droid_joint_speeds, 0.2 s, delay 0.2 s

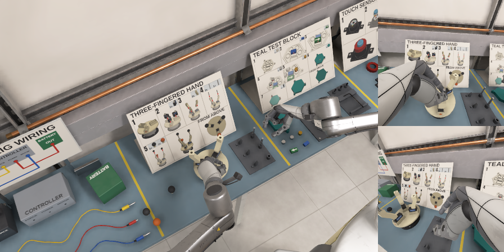R joints 22 63 -51 124 27 -35 89, 557 -180 195, 1 65 -76, 100 -1 0, 17, tips 15 27 134, 16 74 135, 7 47 80, -11 44 71. L joints 42 56 -79 126 -3 -51 126, 552 69 207, 13 -61 -78, -99 -12 -7, 0, tips 17 -41 134, 17 -60 135, 7 -48 68, -11 -47 61. Torso joints 875. Camera 131 446 1407, 44 -27 -85, -59 -81 -5

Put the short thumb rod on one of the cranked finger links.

[0.00, 0.00, 0.00, 0.00, 0.00, 0.00, 0.00, 0.83, 0.000, 0.000, 0.000, 0.000, 0.000, 0.000, 0.000, 0.000, 0.000, 0.000, 0.000, 0.000, -0.06, -0.03, 0.01, -0.07, -0.05, 0.04, 0.00, 1.00, 0.000, 0.000, 0.000, 0.000, 0.000, 0.000, 0.000, 0.000, 0.000, 0.000, 0.000, 0.000, 0.000]
